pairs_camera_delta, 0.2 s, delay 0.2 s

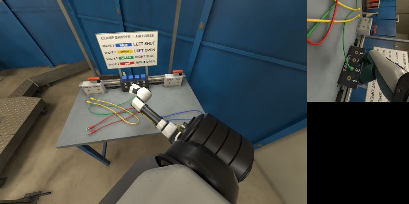R -118 -85 835, 19 -19 96, -97 -20 15, 13, tips 15 27 125, 15 67 126, 7 43 74, -10 40 66, -21 39 60. Base. Head -48 49. Camera 688, 0 -65 -76

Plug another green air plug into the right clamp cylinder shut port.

position x=+14 y=+43 z=-17 rotation rx=+2.3 ry=+11.2 rz=+24.5 grip=+1 thumb thumb_x=+0 thumb_y=+0 thumb_z=+0 index index_x=+0 index_y=+1 index_z=+0 middle middle_x=+0 middle_y=+0 middle_z=+0 ring ring_x=+0 ring_y=+0 ring_z=+0 little little_x=+1 little_y=+0 little_z=-1 | base forward=+0 left=+0 turn_left=+0.0
